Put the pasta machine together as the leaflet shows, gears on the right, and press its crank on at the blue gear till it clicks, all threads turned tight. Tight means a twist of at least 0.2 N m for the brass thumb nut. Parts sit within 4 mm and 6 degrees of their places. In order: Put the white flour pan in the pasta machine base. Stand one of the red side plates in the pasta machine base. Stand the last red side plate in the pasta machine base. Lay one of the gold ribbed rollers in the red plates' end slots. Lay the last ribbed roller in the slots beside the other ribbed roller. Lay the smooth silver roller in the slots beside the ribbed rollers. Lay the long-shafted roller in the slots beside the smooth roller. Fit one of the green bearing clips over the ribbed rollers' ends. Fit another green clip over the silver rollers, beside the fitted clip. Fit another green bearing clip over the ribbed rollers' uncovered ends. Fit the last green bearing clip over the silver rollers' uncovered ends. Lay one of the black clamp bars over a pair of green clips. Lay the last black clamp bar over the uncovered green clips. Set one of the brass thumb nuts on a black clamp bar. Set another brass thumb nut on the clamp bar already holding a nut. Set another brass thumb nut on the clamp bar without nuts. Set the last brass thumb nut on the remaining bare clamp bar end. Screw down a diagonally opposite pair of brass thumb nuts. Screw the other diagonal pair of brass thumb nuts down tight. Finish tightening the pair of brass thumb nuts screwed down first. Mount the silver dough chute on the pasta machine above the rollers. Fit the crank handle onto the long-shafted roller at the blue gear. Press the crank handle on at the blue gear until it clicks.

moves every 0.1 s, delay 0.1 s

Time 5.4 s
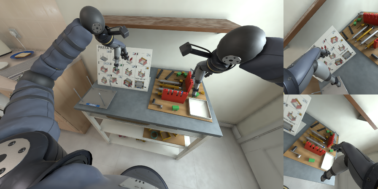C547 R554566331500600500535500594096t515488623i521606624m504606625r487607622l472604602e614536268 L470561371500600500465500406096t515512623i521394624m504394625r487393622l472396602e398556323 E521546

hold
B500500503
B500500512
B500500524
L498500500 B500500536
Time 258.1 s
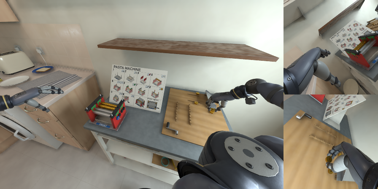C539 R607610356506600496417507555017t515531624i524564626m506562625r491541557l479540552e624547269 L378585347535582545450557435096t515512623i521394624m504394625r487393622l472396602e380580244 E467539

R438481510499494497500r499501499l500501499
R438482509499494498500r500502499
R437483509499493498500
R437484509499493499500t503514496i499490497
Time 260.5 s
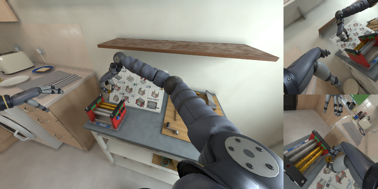C539 R438592378503600500400503499016t515531624i524564626m505561624r490543556l478542551e529561346 L378585347535582545450557435096t515512623i521394624m504394625r487393622l472396602e381580244 E467539

R465508504501496503500
R475506504
R486504503501499501500
hold
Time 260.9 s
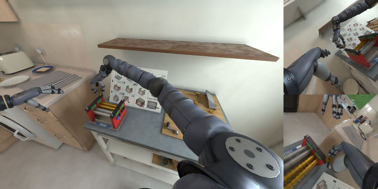C539 R426595380500600501400500495017t515531624i524564626m506561625r490543556l478542551e517561344 L378585347535582545450557435096t515512623i521394624m504394625r487393622l472396602e381580244 E467539

hold
hold
hold
hold
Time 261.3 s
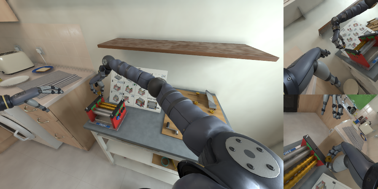C539 R426595380500600501400500494017t515531624i524564626m506561625r490543556l478542551e516561343 L378585347535582545450557435096t515512623i521394624m504394625r487393622l472396602e380580244 E467539

R500502501500500501500
R501504501499500502500
R502505501
R502504502499500502500
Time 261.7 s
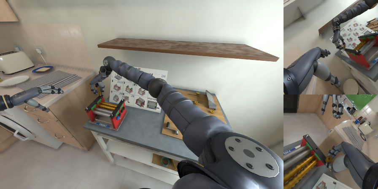C539 R426596380498600500400498494017t515532624i524564626m506561625r490543556l478542551e517562343 L378585347535582545450557435096t515512623i521394624m504394625r487393622l472396602e380580244 E467539

R502506502
R502508502498500501500
hold
hold
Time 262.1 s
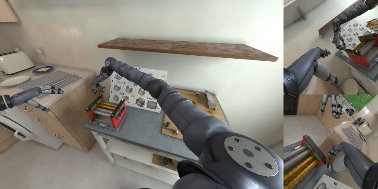C539 R426596381496600499400496494016t515532624i524564626m506561625r490543556l478542551e517563344 L378585347535582545450557435096t515512623i521394624m504394625r487393622l472396602e380580245 E467539

hold
hold
hold
R501503502
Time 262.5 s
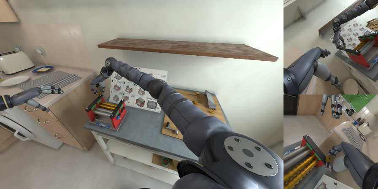C539 R426596381496600499400496494016t515532624i524564626m506561625r490543556l478542551e517563344 L378585347535582545450557435096t515512623i521394624m504394625r487393622l472396602e380580245 E467539

R501500502
R501497501
R501494500
R501494499
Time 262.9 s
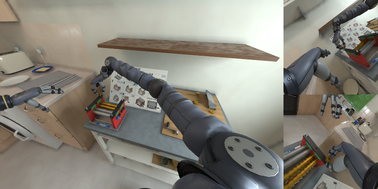C539 R426596380497600498400496494017t515532624i524564626m506562625r490543556l478542551e517563343 L378585347535582545450557435096t515512623i521394624m504394625r487393622l472396602e381580244 E467539

hold
R500499500
hold
hold
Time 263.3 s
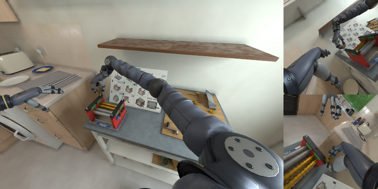C539 R426595381496600498400496494017t515532624i524564626m506562625r490543556l478542551e517562344 L378585347535582545450557435096t515512623i521394624m504394625r487393622l472396602e380580244 E467539

hold
Rt503512497i498488496
hold
R500501500
R500503500499500500500
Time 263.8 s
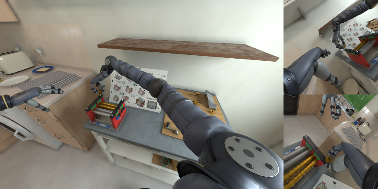C539 R426595381496600498400496494017t515531625i524564626m506561625r490543556l478542551e517562344 L378585347535582545450557435096t515512623i521394624m504394625r487393622l472396602e380580244 E467539

R500505500498500501500
R500505500497500501500
R500505500497500500500
R500505500497500500500
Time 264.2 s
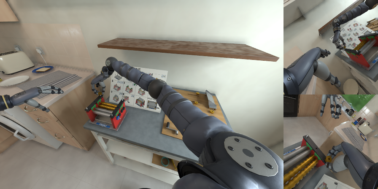C539 R426597381496600495400495494017t516531625i524564626m506561625r490543556l478542551e516563343 L378585347535582545450557435096t515512623i521394624m504394625r487393622l472396602e380580244 E467539

R500504500
hold
hold
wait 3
R500500500499500500500t501507498i499494498m500499499
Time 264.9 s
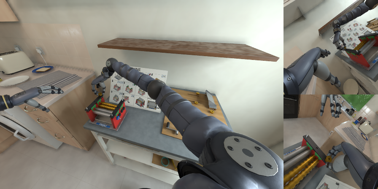C539 R426598381496600493400495495017t515531625i524564626m506561625r490543556l478542551e515564343 L378585347535582545450557435096t515512623i521394624m504394625r487393622l472396602e381580244 E467539

R500499500t500499500i500499500m500499500
Rt500498500i500501500m500502500
Rt500498500i500503500m500503500
Rt500497500i500504500m500504500
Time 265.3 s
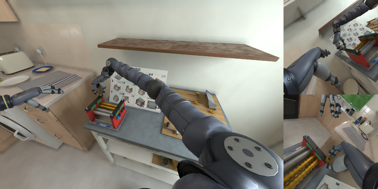C539 R426598381496600492400495495020t515529625i524565626m506562625r490543556l478542551e515563343 L378585347535582545450557435096t515512623i521394624m504394625r487393622l472396602e381580244 E467539

Rt500495500i500505500m500507500r500499502l500499501
Rt500496500i500502500m500505500r500497503l501498505
Rr500498506l500499504
R501499500i499500500r500499504l501498504
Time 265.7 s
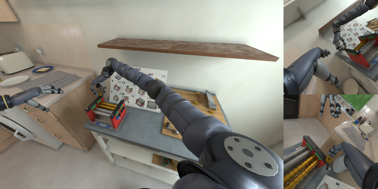C539 R426598381496600492400495495030t515524625i524570626m507569625r490541558l479540554e515563343 L378585347535582545450557435096t515512623i521394624m504394625r487393622l472396602e380580244 E467539

R501493500l500499504e503493501
R502487500t500499500i500501500m500502500r500500502l501500504
R506485500501501500500r500500502
R512487499502501499500m500501500r500500502
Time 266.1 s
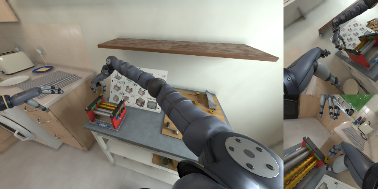C539 R427594381496600492400495495032t515524625i524570626m507570625r490540563l479539558e515561343 L378585347535582545450557435096t515512623i521394624m504394625r487393622l472396602e380580244 E467539

R523490497503502496500r500500502l500500501
R534492495504502495500r500500502
R547493493505503494500r500500502
R556495492505503492500
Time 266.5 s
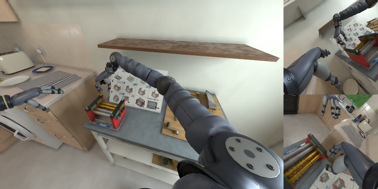C539 R439590379501600498400501498033t515523625i524570626m507571625r490540565l479539560e527560346 L378585347535582545450557435096t515512623i521394624m504394625r487393622l472396602e381580244 E467539

R560497491505503492500
R561499491504502492500
R562501491503502493500e554496494
R562502491503502494500e554495490
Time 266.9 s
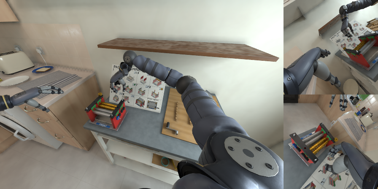C539 R465589376512599506401512503033t515523625i524570626m507571625r490540566l479539560e550561347 L378585347535582545450557435096t515512623i521394624m504394625r487393622l472396602e380580244 E467539

R563502491502502494500e552497486
R563503492501502495500e551497482
R562504492501502496500e552497477
R562505492501501496500e551495473
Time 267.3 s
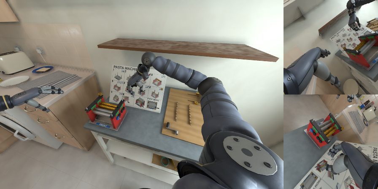C539 R493591372520598509402519507033t515523625i524570626m507571625r490540566l479539560e574559341 L378585347535582545450557435096t515512623i521394624m504394625r487393622l472396602e380580244 E467539

R563505492501501497500
R563506492500501498500
R562507492500501499500
R562507492500501500500
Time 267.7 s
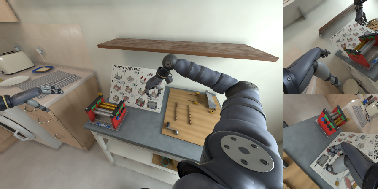C539 R520593369523597511403523509033t515523625i524570626m507571625r490540566l479539560e596556327 L378585347535582545450557435096t515512623i521394624m504394625r487393622l472396602e380580244 E467539

R563508493
R563510493500501501500
R562511494500501503500
R562512494500500503500e520486456
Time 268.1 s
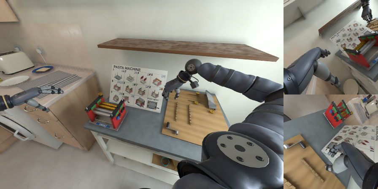C539 R548597366522597511403521510033t515523625i524570626m507571625r490540566l479539560e613549306 L378585347535582545450557435096t515512623i521394624m504394625r487393622l472396602e380580244 E467539

R562514495499499504500e515493462
R562515497499499504500
R562517499499499504500
R561519499498498505500
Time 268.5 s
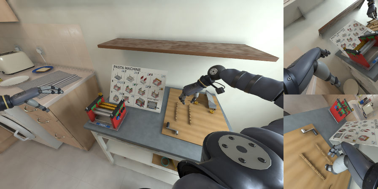C539 R575603364516598510402515509033t515523625i524570626m507571625r490540566l479539560e620545289 L378585347535582545450557435096t515512623i521394624m504394625r487393622l472396602e380580244 E467539

R561520501497497505500
R560521503497497505500
R558522504496496505500
R556522504496496504500
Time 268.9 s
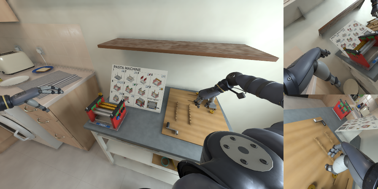C539 R601612364507600506400506505033t515523625i524570626m507571625r490540566l479539560e621546287 L378585347535582545450557435096t515512623i521394624m504394625r487393622l472396602e380580244 E467539

R549520504496496503500
R540516504497497503500
R528511503498498502500
R518507502498499501500
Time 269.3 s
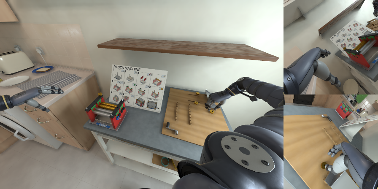C539 R620620365500600501400500500033t515523625i524570626m507571625r490540566l479539560e617551298 L378585347535582545450557435096t515512623i521394624m504394625r487393622l472396602e380580244 E467539

R509504501
hold
hold
hold
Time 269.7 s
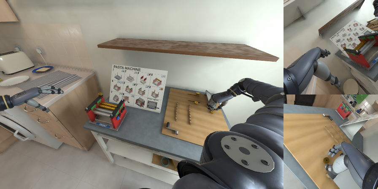C539 R624622366499600500400499499033t515523625i524570626m507571625r490540566l479539560e614552304 L378585347535582545450557435096t515512623i521394624m504394625r487393622l472396602e380580244 E467539

hold
R500506500
R499512500t500505500i500494500m500495500
R499514500t500506500i500493500
R500512499i500493500m500495500
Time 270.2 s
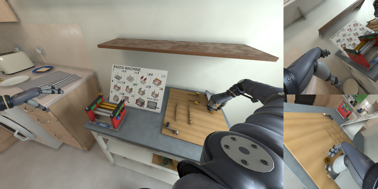C539 R623624366499600500400499499030t515524625i524569626m507570625r490540566l479539560e614553305 L378585347535582545450557435096t515512623i521394624m504394625r487393622l472396602e380580244 E467539

R500507499t500505500i500493500m500495500
R500503500t500502500i499498499m500495500
Ri499497499m500499499
Rt501507497i499495498m500498498r500500499l500500499
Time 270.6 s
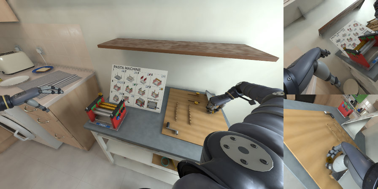C539 R623628366499600500400499499020t515529625i524562626m507564626r490540566l479539560e613553306 L378585347535582545450557435096t515512623i521394624m504394625r487393622l472396602e380580244 E467539

Rt501513496i499493498m499496498r500500497l500500497
Rt501516496i499492498m499494498l501500497
Rt501514496r500500497
Rr500500497l501501498
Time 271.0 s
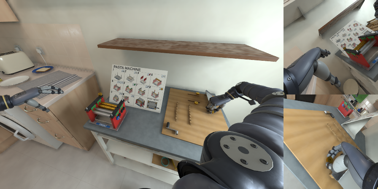C539 R623628366500600500400500499017t515530624i524561626m506564625r490540563l479539557e613553306 L378585347535582545450557435096t515512623i521394624m504394625r487393622l472396602e380580244 E467539

Rm500493498r500500497l500500498
Ri498492497r500500497l500500498
Rr500500497l500500498
hold
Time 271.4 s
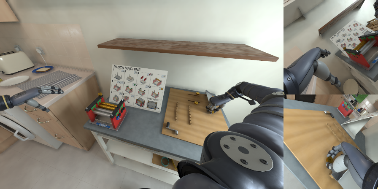C539 R623628366500600500400500499017t515530624i524561626m506564625r490540560l479540555e613553306 L378585347535582545450557435096t515512623i521394624m504394625r487393622l472396602e380580244 E467539

Rr500501498l500501498
hold
hold
R500493500i499493498r499501499l500501499
R499487500
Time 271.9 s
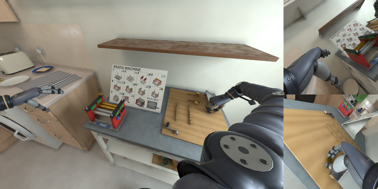C539 R623628366500600500400500499017t514530624i524561625m506563625r491541557l479541552e613553306 L378585347535582545450557435096t515512623i521394624m504394625r487393622l472396602e380580244 E467539

R492483498501499499500
R482481496m500494497r500501499
R469479495502500498500
R457479494502500498500
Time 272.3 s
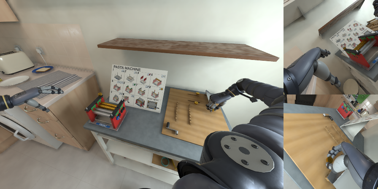C539 R620621365501600501400501498017t514530624i524561625m506563625r490542556l478542551e616551300 L378585347535582545450557435096t515512623i521394624m504394625r487393622l472396602e380580244 E467539

R447479493502499497500
R441480493502498497500
R437480493502498497500e504498487
R437481493501498497500e501501497
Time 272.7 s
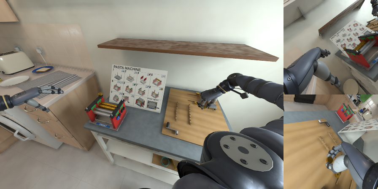C539 R598612363506600504400506497017t514530624i524561625m506564625r490542556l478542551e620547289 L378585347535582545450557435096t515512623i521394624m504394625r487393622l472396602e380580244 E467539

R437482494501497498500e498499506
R436485494500497498500
R436485495500497498500
R436485495500496498500
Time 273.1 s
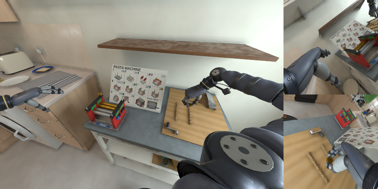C539 R571605360510599506401511493017t514530624i524561625m506564625r490542556l478542551e620546291 L378585347535582545450557435096t515512623i521394624m504394625r487393622l472396602e380580244 E467539

R437486495500496499500
R437487495499497499500
R437488496499497499500
R436488496500496499500
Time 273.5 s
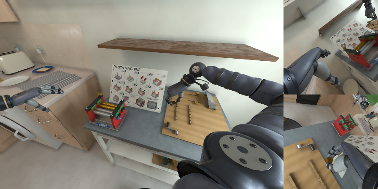C539 R543598358513599506402514488017t514530624i524561625m506564625r490542556l478542551e614549304 L378585347535582545450557435096t515512623i521394624m504394625r487393622l472396602e380580244 E467539

R436488495500496500500
R436489495500496501500
R437490496500496501500e459506541
R436490496500496502500e454504538
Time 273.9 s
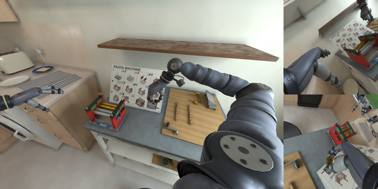C539 R515594356514599506403515482017t514530624i524561625m506564625r490542556l478542551e600555323 L378585347535582545450557435096t515512623i521394624m504394625r487393622l472396602e380580244 E467539

R436490495500496502500
R436492495499496503500
R436493495499496503500
R437495495499496503500
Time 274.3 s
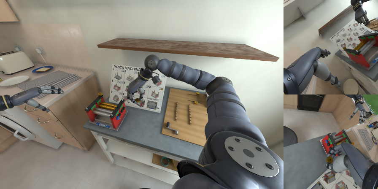C539 R487590354511599506404512476017t514530624i524561625m506564625r490542556l478542551e578557339 L378585347535582545450557435096t515512623i521394624m504394625r487393622l472396602e380580244 E467539

R437498495500496504500e447500516
R437501495499496504500e445499512
R437504494499496504500
R437506494499496504500
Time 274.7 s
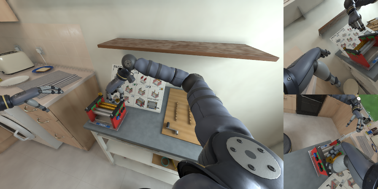C539 R459588352506600505405507470017t514530624i524561625m506564625r490542556l478542551e553557347 L378585347535582545450557435096t515512623i521394624m504394625r487393622l472396602e380580244 E467539

R438509495499496504500
R441510495498497504500
R448510496498497504500
R458509497499498504500e463501492
